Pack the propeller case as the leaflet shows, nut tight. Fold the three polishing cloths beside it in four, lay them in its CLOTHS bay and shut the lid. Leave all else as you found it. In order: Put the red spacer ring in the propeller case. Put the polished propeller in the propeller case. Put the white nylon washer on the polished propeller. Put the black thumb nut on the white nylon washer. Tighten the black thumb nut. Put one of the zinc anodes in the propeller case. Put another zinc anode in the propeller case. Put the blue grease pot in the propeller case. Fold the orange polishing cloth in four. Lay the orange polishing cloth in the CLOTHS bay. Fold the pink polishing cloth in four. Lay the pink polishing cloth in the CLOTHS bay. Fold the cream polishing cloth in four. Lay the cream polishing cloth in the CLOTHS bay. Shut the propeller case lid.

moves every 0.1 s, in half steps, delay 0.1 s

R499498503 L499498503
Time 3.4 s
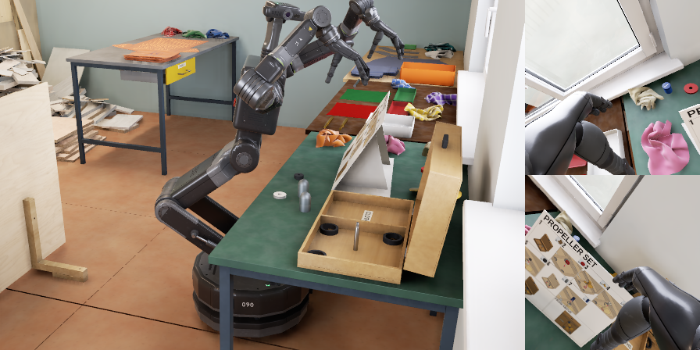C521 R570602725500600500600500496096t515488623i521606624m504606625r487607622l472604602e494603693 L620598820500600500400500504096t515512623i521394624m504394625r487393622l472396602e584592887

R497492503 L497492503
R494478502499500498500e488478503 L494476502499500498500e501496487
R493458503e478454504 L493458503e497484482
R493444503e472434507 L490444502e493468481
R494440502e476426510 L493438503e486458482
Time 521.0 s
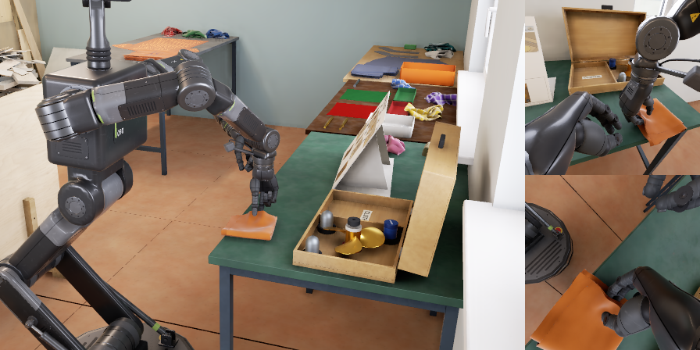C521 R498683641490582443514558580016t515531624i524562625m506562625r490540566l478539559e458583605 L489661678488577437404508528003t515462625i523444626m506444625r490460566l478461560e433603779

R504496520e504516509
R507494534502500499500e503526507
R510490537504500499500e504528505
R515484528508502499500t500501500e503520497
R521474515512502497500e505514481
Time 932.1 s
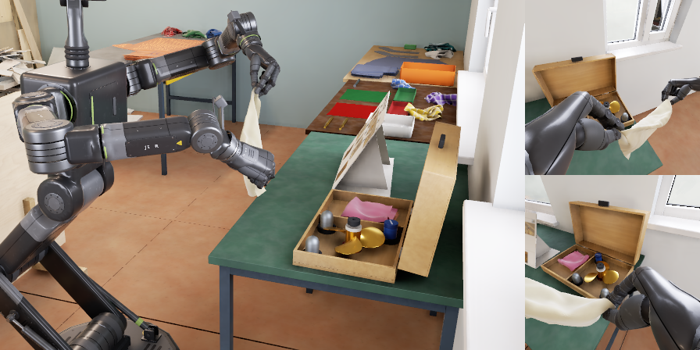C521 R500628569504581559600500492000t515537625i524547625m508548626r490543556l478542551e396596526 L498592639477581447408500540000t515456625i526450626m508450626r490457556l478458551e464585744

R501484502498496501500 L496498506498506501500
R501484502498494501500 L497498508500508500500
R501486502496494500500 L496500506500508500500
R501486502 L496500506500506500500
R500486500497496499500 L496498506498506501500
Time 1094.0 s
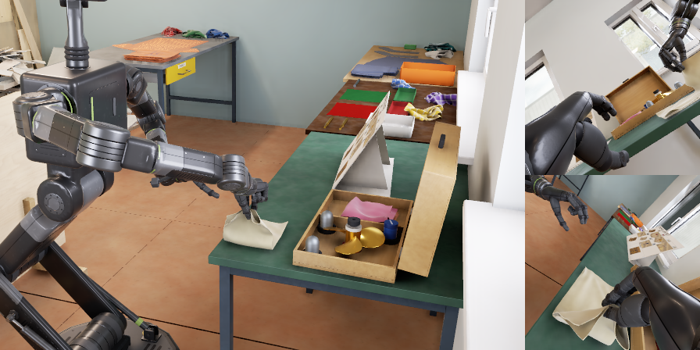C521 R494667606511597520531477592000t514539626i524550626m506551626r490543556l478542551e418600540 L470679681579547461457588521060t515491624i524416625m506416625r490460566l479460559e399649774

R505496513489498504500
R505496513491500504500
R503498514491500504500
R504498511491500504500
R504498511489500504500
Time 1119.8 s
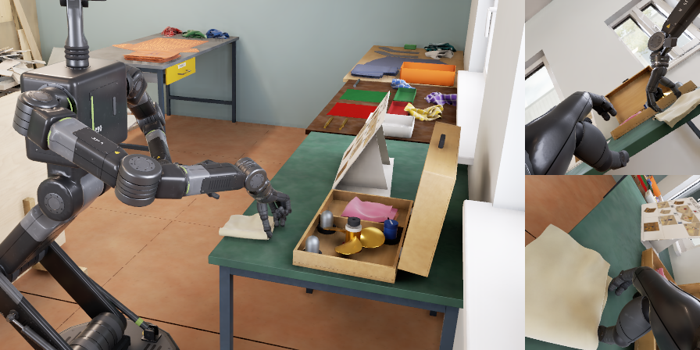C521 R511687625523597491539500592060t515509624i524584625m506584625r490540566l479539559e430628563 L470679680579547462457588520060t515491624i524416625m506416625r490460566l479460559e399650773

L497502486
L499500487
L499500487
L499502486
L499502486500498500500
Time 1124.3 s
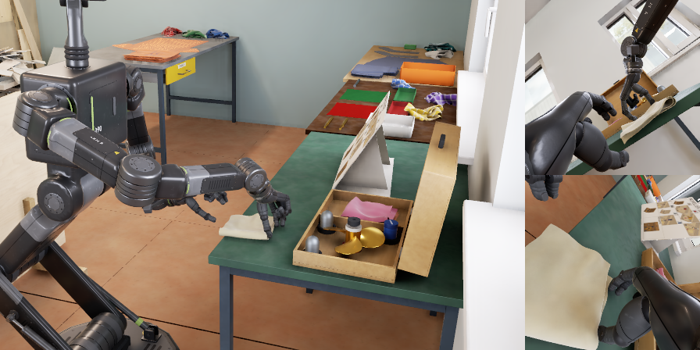C521 R511687625523597491539500592060t515509624i524584625m506584625r490540566l479539559e430628563 L469686652582546466457589518060t515491624i524416625m506416625r490460566l479460559e394673747

L500502489
L502502488
L501500487
L501500487
L502500488e509504490
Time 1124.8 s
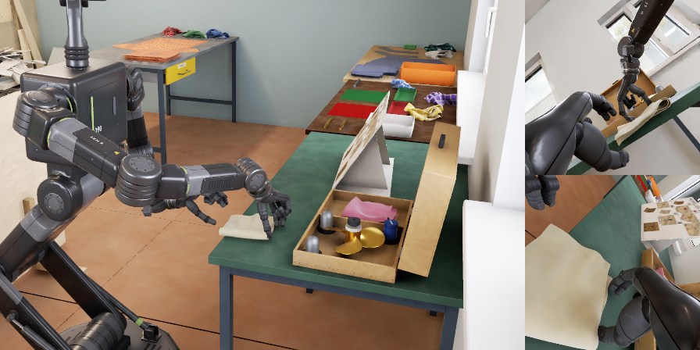C521 R511687625523597491539500592060t515509624i524584625m506584625r490540566l479539559e430628563 L469687649582546467457589517060t515491624i524416625m506416625r490460566l479460559e394675744

L505502490
L505502490
L504502488
L504500488
L504500488
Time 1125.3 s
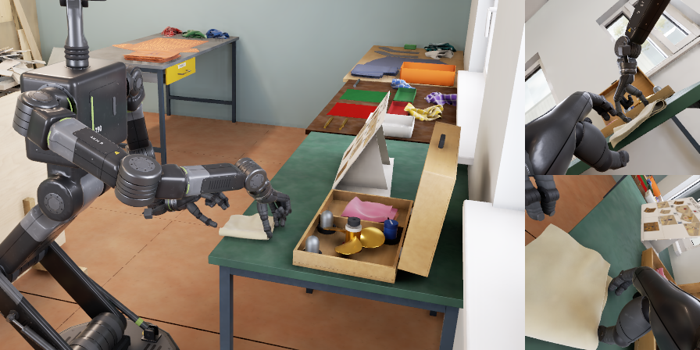C521 R511687625523597491539500592060t515509624i524584625m506584625r490540566l479539559e430628563 L471688646582547467457589517060t515491624i524416625m506416625r490460566l479460559e396676741

L503502490
L503502490
L505500490
L506500487
L505500490
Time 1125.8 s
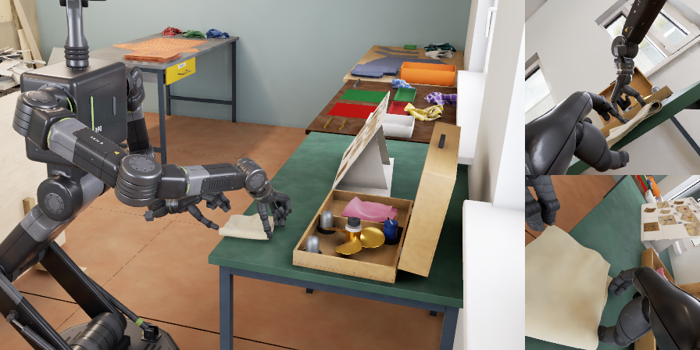C521 R511687625523597491539500592060t515509624i524584625m506584625r490540566l479539559e430628563 L472689644582546467457589517060t515491624i524416625m506416625r490460566l479460559e396677738

L505502490
L505502490
L506500489
L505500490
L505500490
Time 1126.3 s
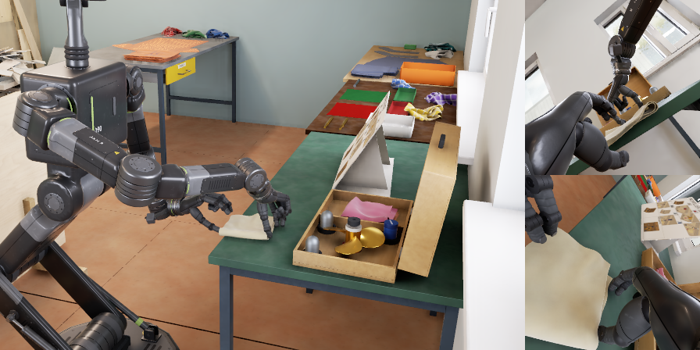C521 R511687625523597491539500592060t515509624i524584625m506584625r490540566l479539559e430628563 L474689641582546467457589517060t515491624i524416625m506416625r490460566l479460559e397678736

L505502490
L505500490
L505500490
L504500488
L505502490
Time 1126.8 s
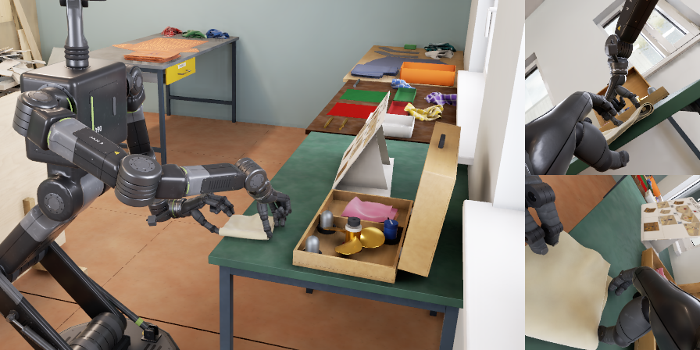C521 R511687625523597491539500592060t515509624i524584625m506584625r490540566l479539559e430628563 L475690638582547467457589517060t515491624i524416625m506416625r490460566l479460559e398679733

L505502490
L505500490
L506500489
L506500489
L503500492
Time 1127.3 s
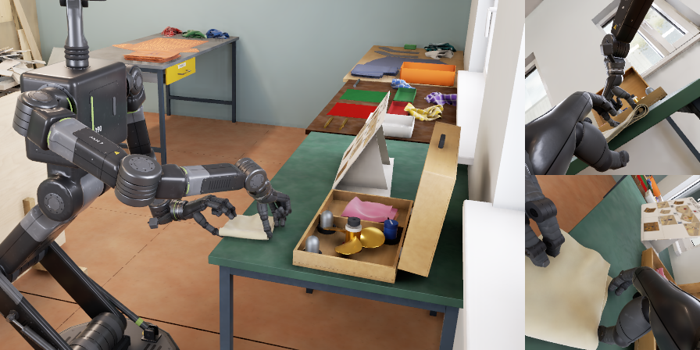C521 R511687625523597491539500592060t515509624i524584625m506584625r490540566l479539559e430628563 L476690636582547467457589517060t515491624i524416625m506416625r490460566l479460559e399680730

hold
hold
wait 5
L499498498500498500500
L502498495501498502500
L506496493
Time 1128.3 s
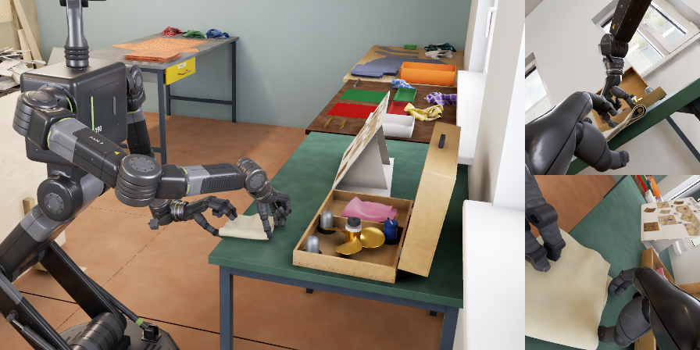C521 R511687625523597491539500592060t515509624i524584625m506584625r490540566l479539559e430628563 L477691635582547468457588517060t515491624i524416625m506416625r490460566l479460559e400680729

L509494494
L509494496
L509494496t500499500i500501500m500501500
L509494496
L509492496
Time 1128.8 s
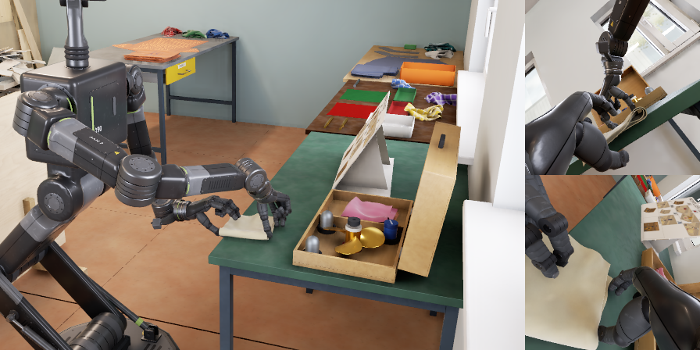C521 R511687625523597491539500592060t515509624i524584625m506584625r490540566l479539559e430628563 L479690633582547468456588517059t515490624i524416625m506416625r490460566l479460559e401680727

L507490497t500497500i500501500
L504488499t500493500i500503500m500503500r500500498l500500499
L503486501t500498500i500501500m500501500r500499500l500501501
L501486502t500499500i500502500m500502500
L498486501t500498500r500500501
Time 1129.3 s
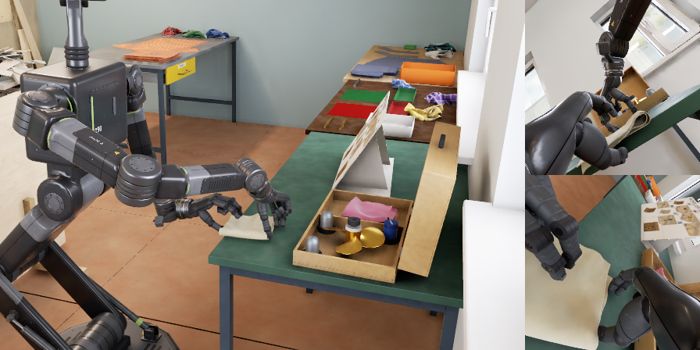C521 R511687625523597491539500592060t515509624i524584625m506584625r490540566l479539559e430628563 L481688633582547468456588517052t515486624i524419625m506418625r490460565l478461559e402680726

L498486501t500493500i500504500m500503500r500500498l501499498
L498486501t500501500i500501500m500501500r500501500l501500500
L498486501t500497500i500503500m500503500l501500500
L498486501t500499500i500503500m500503500r500500501l500500501
L502486499i500501500m500501500
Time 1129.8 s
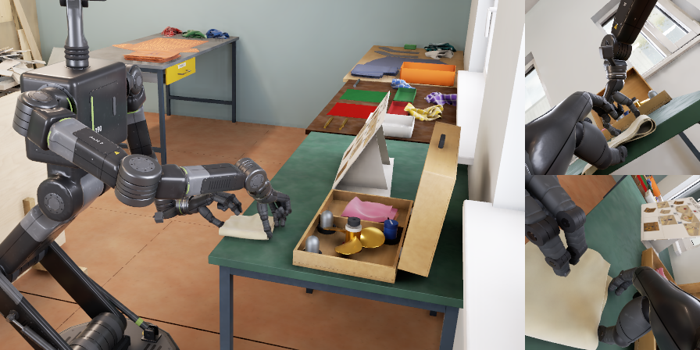C521 R511687625523597491539500592060t515509624i524584625m506584625r490540566l479539559e430628563 L481685633582547468456588517048t515484624i524421625m506420625r490460566l479461559e401680726

L504486499t500501500
L506488498t500498500i500504500m500504500
L506490498t500496500i500503500m500502500
L508492499t501490499i500504500m500504500r500500497l500500497
L510494498t501485498i500504499m500504499l501500497
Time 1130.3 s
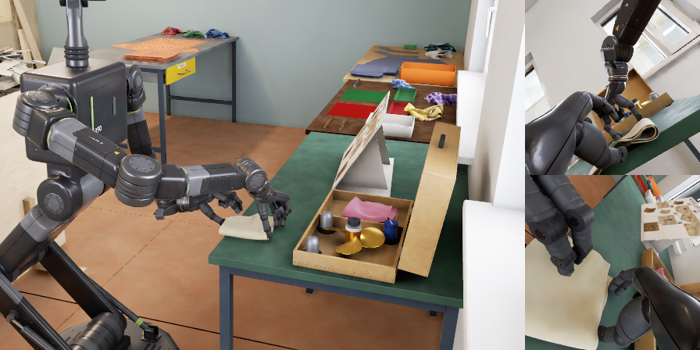C521 R511687625523597491539500592060t515509624i524584625m506584625r490540566l479539559e430628563 L482682633582548468456588518044t515485625i524426625m506425625r490460566l479461559e401681726

L500498500500500500500t501487498i500503499m500503499r500500497
Lt501484497i500503499m500503499r500500497l501499497
Lt501489498i500503500m500503500r500500497
Li500503500m500503500r500500497l500500498
Lt500496500i500503500m500503500r500500497l500500498
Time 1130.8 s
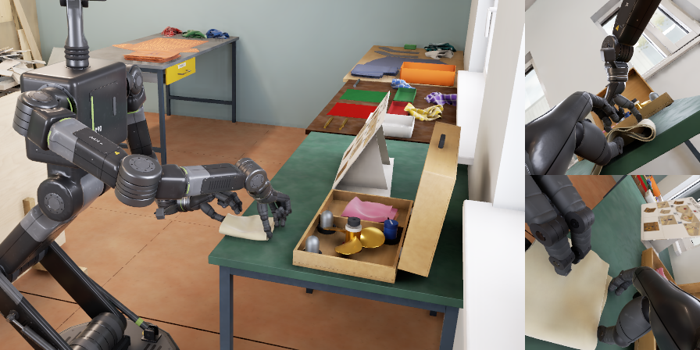C521 R511687625522597491539500592060t515509624i524584625m506584625r490540566l479539559e430628563 L482682633582548468455588518024t516469622i524430624m506429624r490460561l479460555e401681726

Lt500497500i500503500m500503500l500500498
Lt500496500i500504500m500504500r500499497l500499498
Lt499509502i500498501m500499501r500500507l500501506
Lr499498506
Lr500500507
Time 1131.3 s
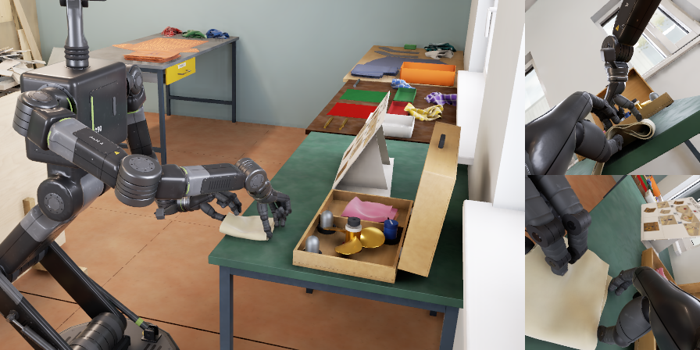C521 R511687625523597491539500592060t515509624i524584625m506584625r490540566l479539559e430628563 L482682633582548468455588518021t516469623i524433625m506433625r491460561l479461555e402681726

Lr500500502
hold
Lr500500501
L500498500
L504498499499500498500
L509498496t500498500
L513496495499502498500t501494499i500502500m500502500r500500499
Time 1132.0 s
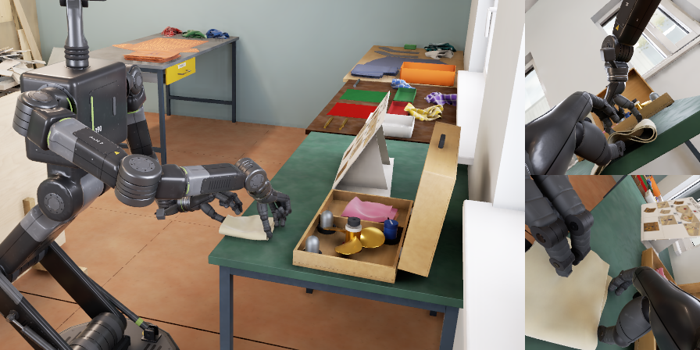C521 R511687625523597491539500592060t515509624i524584625m506584625r490540566l479539559e430628563 L483682632582547468456588517030t515476624i524431625m506431625r490459566l479461559e402681726

L512496497t500497500i500503500m500503500r500501500
L508498499t500497500i500502500m500501500
Lt500502500
Lt500497500i500504500m500504500
L497500499i500502500m500502500r500499499
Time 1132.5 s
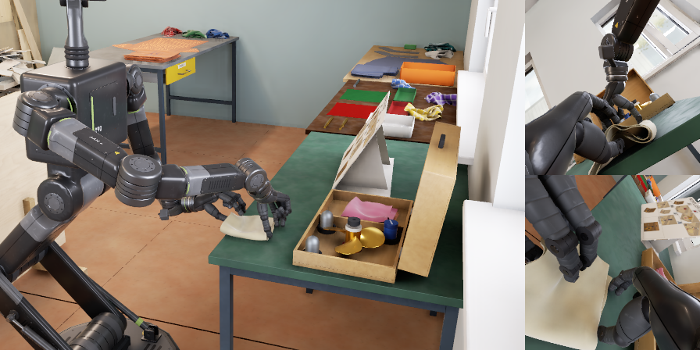C521 R511687625523597491539500592060t515509624i524584625m506584625r490540566l479539559e430628563 L485682632582547467456588518024t515472624i524433625m506432625r490460566l479461559e404680725

L496500500t500501500i500501500m501500500r500499500
L494500502t500497500i500504500m500504500
L494500502t500496500i500505500
Lt500496500i500505500
Lt500496500i500505500m500505500
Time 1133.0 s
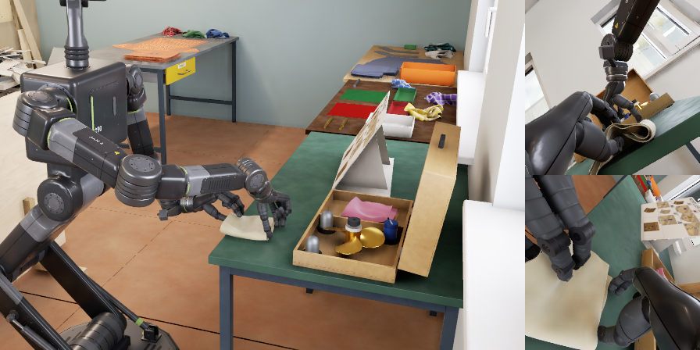C521 R511687625523597491539500592060t515509624i524584625m506584625r490540566l479539559e430628563 L484682632582547467457588518014t515468624i524439625m506438625r490459566l479461559e403680725

Lt500496500i500505500m500505500
Li500505500m500505500
Lt500496500i500506500m500505500
Lt500496500i500506500m500505500
Lt500496500i500506499m500505500
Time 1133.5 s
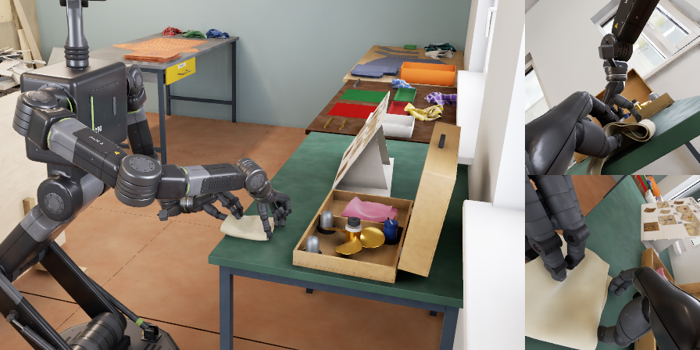C521 R511687625523597491539500592060t515509624i524584625m506584625r490540566l479539559e430628563 L484682632582547467456588518003t515464625i524446626m506445625r490459566l479461559e403680725

Lt500494500i500507499m500506500
Lt500496499m500506499
Lt500495498i499503499m500503498
Lt500488497i498505498m499506497r500500499
Lt501483495i497506498m499508496r500500497l500499498
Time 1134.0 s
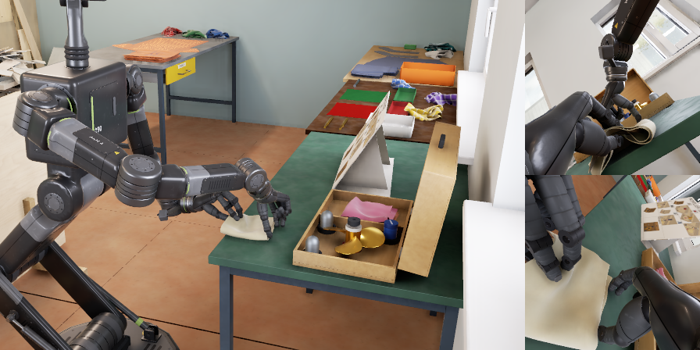C521 R511687625523597491539500592060t515509624i524584625m506584625r490540566l479539559e430628563 L484682632582547467456588518002t515466626i525451625m507448627r490459566l479461559e403680725

Lt501480494i498507497m499509496l501500497
Lr500500497l501499497
Lr500500497l501499498
Ll500500498
Lr500500497l500500498
